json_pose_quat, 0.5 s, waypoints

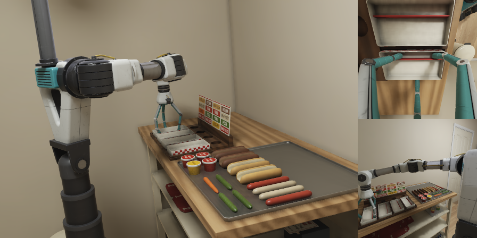R 618 166 32, 2 4 -100, -51 86 2, 97, tips 0 -54 199, 47 27 199, -48 28 199. Base. Camera -560 -1188 504, 66 71 -23, 71 -69 -10
{"arm": {"position": [0.618, 0.166, 0.032], "rotation": [0.015, -0.267, 0.963, 0.015], "gripper": 0.097, "thumb": [0.000, -0.054, 0.199], "index": [0.047, 0.027, 0.199], "middle": [-0.048, 0.028, 0.199]}, "base": [0.000, 0.000, 0.000]}

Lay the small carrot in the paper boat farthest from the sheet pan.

{"arm": {"position": [0.616, 0.160, 0.066], "thumb": [0.000, -0.055, 0.199], "middle": [-0.047, 0.027, 0.199]}}
